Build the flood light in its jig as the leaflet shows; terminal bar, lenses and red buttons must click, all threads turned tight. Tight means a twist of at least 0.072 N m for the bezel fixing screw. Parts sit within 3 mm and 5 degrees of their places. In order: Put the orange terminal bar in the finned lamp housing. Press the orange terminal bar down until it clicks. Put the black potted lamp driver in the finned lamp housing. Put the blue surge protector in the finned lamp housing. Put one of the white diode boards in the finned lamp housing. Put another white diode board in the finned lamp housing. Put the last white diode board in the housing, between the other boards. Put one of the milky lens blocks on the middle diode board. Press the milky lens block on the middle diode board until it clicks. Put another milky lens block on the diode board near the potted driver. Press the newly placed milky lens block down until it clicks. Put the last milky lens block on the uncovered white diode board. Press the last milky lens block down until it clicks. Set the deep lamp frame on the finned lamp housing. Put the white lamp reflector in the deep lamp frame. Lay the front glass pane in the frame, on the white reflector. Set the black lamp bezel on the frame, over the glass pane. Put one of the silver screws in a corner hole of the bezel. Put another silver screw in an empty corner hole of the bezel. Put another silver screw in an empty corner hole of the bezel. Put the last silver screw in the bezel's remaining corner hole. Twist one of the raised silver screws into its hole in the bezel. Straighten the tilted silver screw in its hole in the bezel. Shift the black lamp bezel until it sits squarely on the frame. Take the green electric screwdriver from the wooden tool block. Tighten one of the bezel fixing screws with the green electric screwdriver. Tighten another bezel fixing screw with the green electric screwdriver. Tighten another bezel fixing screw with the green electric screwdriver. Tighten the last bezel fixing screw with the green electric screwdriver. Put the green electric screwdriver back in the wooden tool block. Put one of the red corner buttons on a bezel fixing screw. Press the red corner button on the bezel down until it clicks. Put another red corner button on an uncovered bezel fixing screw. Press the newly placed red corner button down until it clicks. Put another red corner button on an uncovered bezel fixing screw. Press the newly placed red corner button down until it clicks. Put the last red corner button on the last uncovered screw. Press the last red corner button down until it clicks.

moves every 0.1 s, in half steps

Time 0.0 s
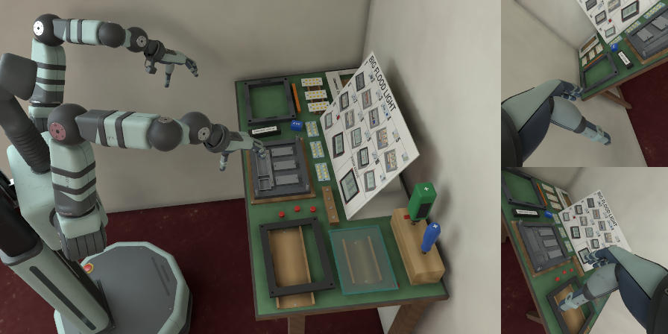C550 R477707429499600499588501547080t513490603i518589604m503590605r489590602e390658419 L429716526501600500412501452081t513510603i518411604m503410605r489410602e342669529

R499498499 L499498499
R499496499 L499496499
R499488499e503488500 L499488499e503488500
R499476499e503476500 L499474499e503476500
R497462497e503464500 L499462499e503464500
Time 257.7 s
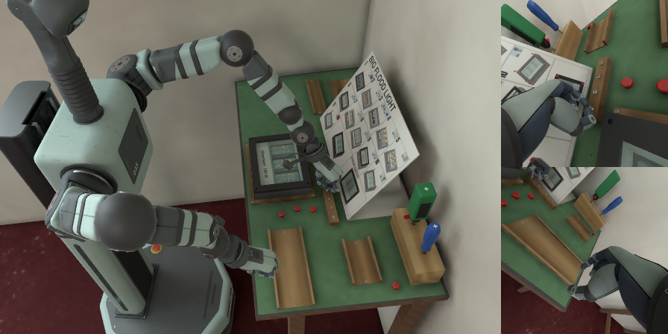C550 R488744372499600500600501503023t512514604i513564605m505537562r491534555e441636341 L538764446501600499419501558000t515469590i516453592m505463554r492465548e477663485

L499480501
L493474501
L483464502501500501500
L466450504504500504500
L447442507505500506500e475438511
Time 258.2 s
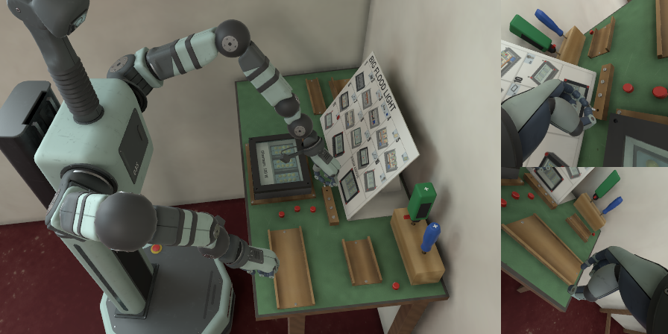C550 R488744372499600500600501503023t512514604i513564605m505537562r491534555e441636341 L536757447500600500418500558000t515469590i516453592m505463554r492465548e475655486

L439454506504500507500
L446484505502500506500
L463508503504500504500
L483516502
L494512500
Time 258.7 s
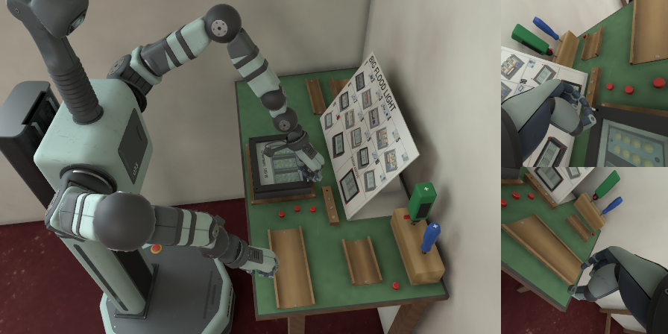C550 R487744372499600500600501503023t512514604i513564605m505537562r491534555e441636341 L524752448496600503419495558000t515469590i516453592m505463554r492465548e471647487

hold
hold
hold
hold
hold
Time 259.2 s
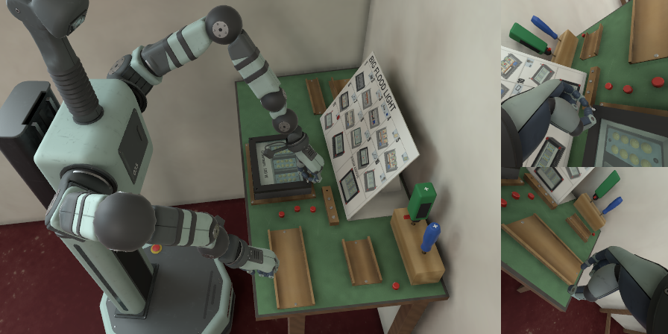C550 R487744372499600500600501503023t512514604i513564605m505537562r491534555e441636341 L524753448496600504419494558000t515469590i516453592m505463554r492465548e472648487

L501500504487498503500
L501500507477498507500
L501500510481498506500
L498500504
hold
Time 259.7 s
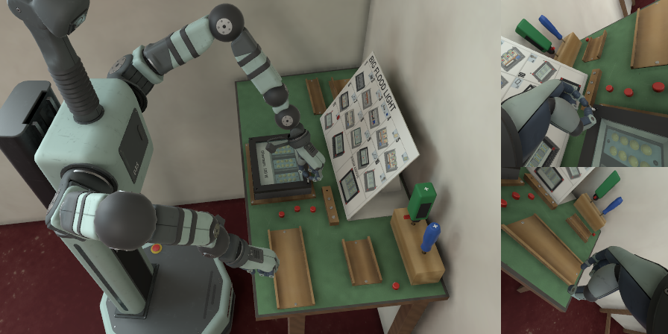C550 R488744373499600500600501503023t512514604i513564605m505537562r491534555e441636341 L524753448492599492418498557000t515469590i516453592m505463554r492465548e472651494

hold
hold
hold
hold
L497500500501500501500
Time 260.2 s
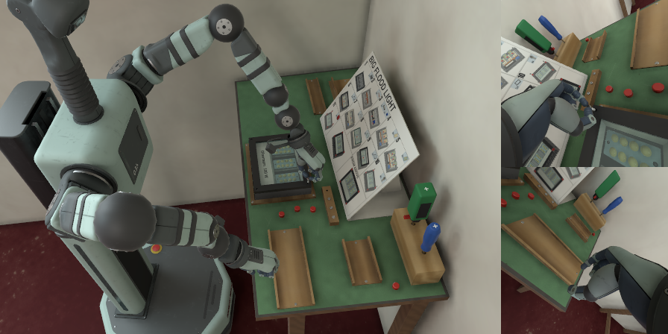C550 R488744372499600500600501503023t512514604i513564605m505537562r491534555e441636341 L524753448492599492418498557000t515469590i516453592m505463554r492465548e472651494

hold
L499502499500500503500
hold
L499502501
L497502500
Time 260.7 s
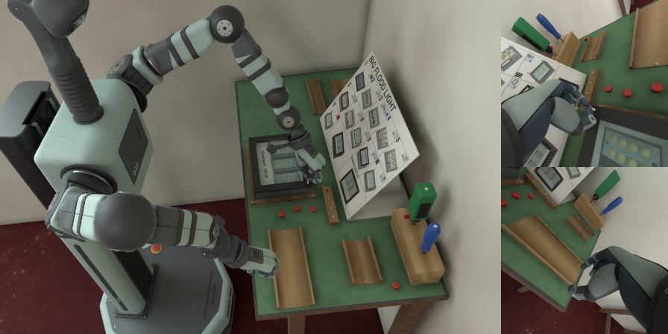C550 R488744372499600500600501503023t512514604i513564605m505537562r491534555e441636341 L524754448490599493418496557000t515469590i516453592m505463554r492465548e473651493

L497504500
hold
hold
L499500501
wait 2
L497500500
L497502500
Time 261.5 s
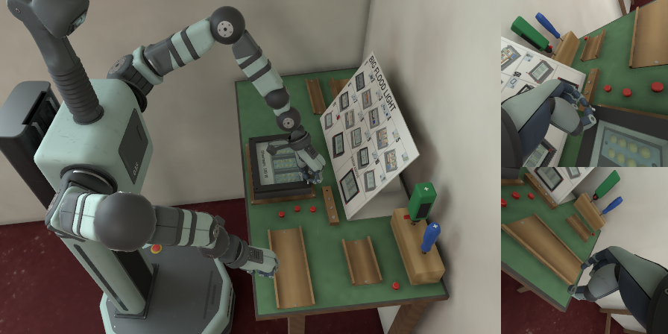C550 R488744372499600500600501503023t512514604i513564605m505537562r491534555e441636341 L524755448490599493418496557000t515469590i516453592m505463554r492465548e473652493

L497504500
hold
L499502501
L497502503
hold
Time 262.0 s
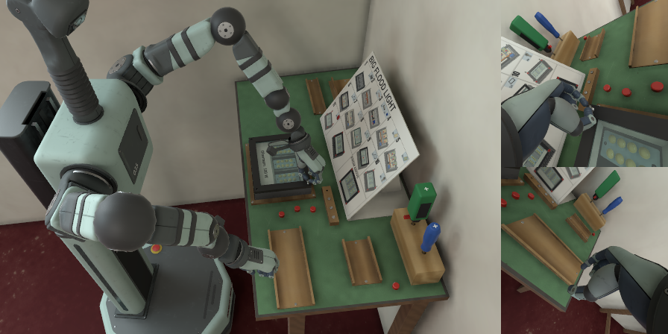C550 R487744372499600500600501503023t512514604i513564605m505537562r491534555e441636341 L524755448490599493418496557000t515469590i516453591m505463554r492465548e473652493

hold
L499502501
hold
hold
L499502501
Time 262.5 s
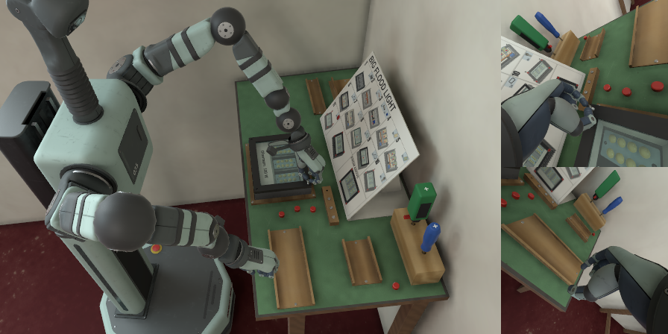C550 R487744372499600500600501503023t512514604i513564605m505537562r491534555e441636341 L524755448490599493418496557000t515469590i516453591m505463554r492465548e473652493

hold
L497502503
hold
L494502502
hold
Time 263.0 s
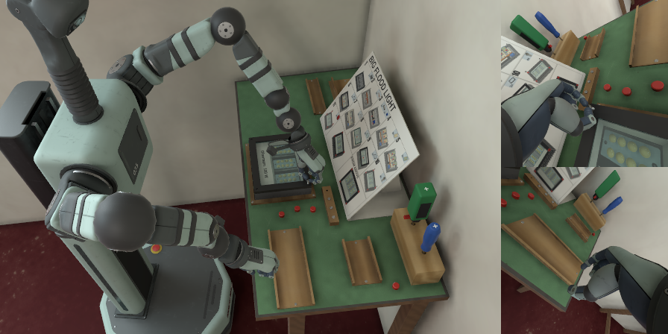C550 R487744372499600500600501503023t512514604i513564605m505537562r491534555e441636341 L524755448490599493418496557000t515470590i516453591m505463554r492465548e473652493

L494502500
L496502498
L497502497
L500502497
hold
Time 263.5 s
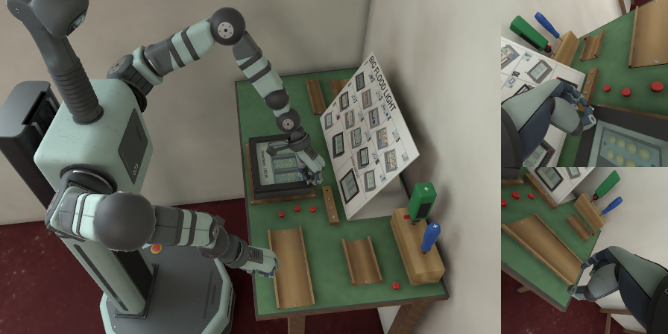C550 R487744372499600500600501503023t512514604i513564605m505537562r491534555e441636341 L524755448490599493418496557000t515469590i516453591m505463554r492465548e473652493

L501502501
L500502503
L498502504
L496504504
L496504501
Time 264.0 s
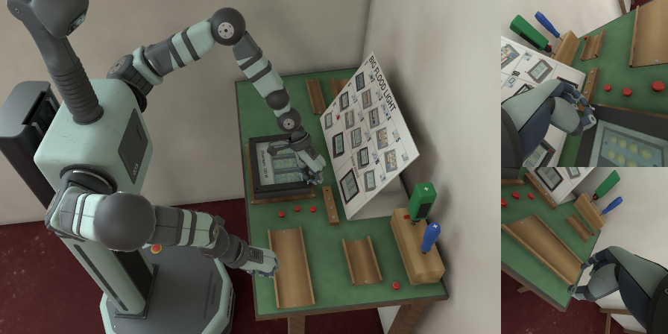C550 R488744372499600500600501503023t512514604i513564605m505537562r491534555e441636341 L524756448490599493418496557000t515469590i516453591m505463554r492465548e473653493

hold
hold
L496504501
hold
hold
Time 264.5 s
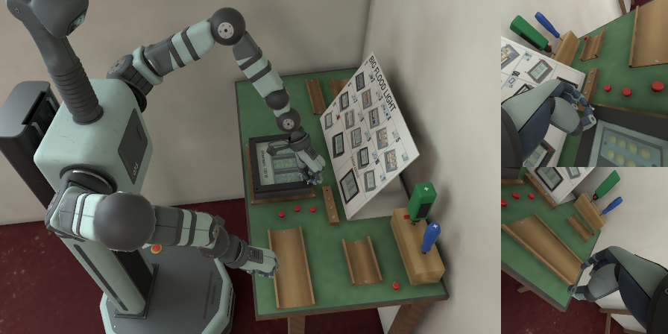C550 R487744372499600500600501503023t512514604i513564605m505537562r491534555e441636341 L524756448491599493418497557000t515470590i516453591m505463554r492465548e473653493

hold
L496500501
L496494501
hold
L499494501
